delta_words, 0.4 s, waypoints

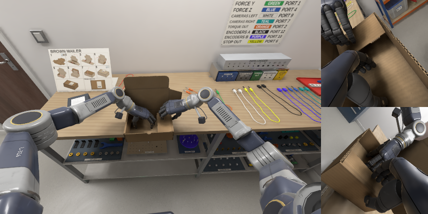R 40 519 454, -26 93 25, -96 -24 -12, 42, tips 16 19 124, 21 77 125, 4 75 125, -12 73 122, -28 75 110. L -94 574 436, 2 100 -9, -100 1 -6, 73, tips 14 -2 124, 21 -89 125, 4 -90 124, -13 -90 122, -28 -92 108. Base. Head -5 44. Camera 1471, 0 69 72, 100 0 0

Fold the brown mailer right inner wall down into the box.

R left 1 down 14 away 5 tipaway 8 cw 2 tipright 6 close 16t500505499i500498500m500500500r500500500l500500500 L left 3 down 11 near 2 tipnear 1 close 3t501497501i500500500m500500501r500500500l500500500 B500500500
